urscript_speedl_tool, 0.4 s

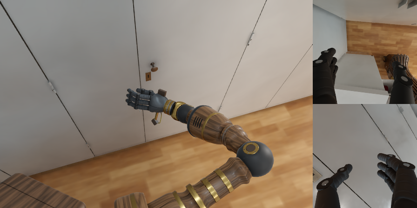R -86 951 583, -88 12 47, -44 -57 -69, 59, tips 0 -39 145, 23 37 147, 0 37 147, -23 37 147. L -1040 820 209, 0 100 0, 96 0 29, 126, tips 0 76 145, 23 -74 147, 0 -74 147, -23 -74 147. Camera 1865, 0 87 49, 100 0 0

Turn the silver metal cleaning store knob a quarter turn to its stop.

speedl(in_tool([-0.030, -0.041, -0.008, 0.30, -0.59, -0.10]), a=5) # right
rq_move(135) # right
set_thumb([0.000, 0.000, 0.000]) # right
set_index([0.000, 0.000, 0.000]) # right
set_middle([0.000, 0.000, 0.000]) # right
set_ring([0.000, 0.000, 0.000]) # right
speedl(in_tool([0.000, 0.000, 0.000, 0.00, 0.00, 0.00]), a=5) # left
rq_move(0) # left
set_thumb([0.000, 0.000, 0.000]) # left
set_index([0.000, 0.000, 0.000]) # left
set_middle([0.000, 0.000, 0.000]) # left
set_ring([0.000, 0.000, 0.000]) # left
